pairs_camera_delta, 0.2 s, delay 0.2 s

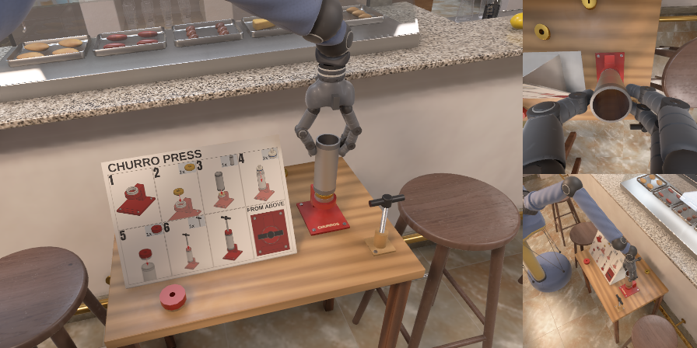R 161 -67 993, 4 82 57, 99 -11 9, 48, tips 0 -36 176, 15 35 178, -15 34 178. Base. Camera 758, -5 -82 -57

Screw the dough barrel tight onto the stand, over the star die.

position x=+1 y=+6 z=-2 grip=-15 thumb thumb_x=+0 thumb_y=+19 thumb_z=-5 index index_x=+0 index_y=-16 index_z=-4 middle middle_x=+0 middle_y=-15 middle_z=-3 | base forward=+0 left=+0 turn_left=+0.0
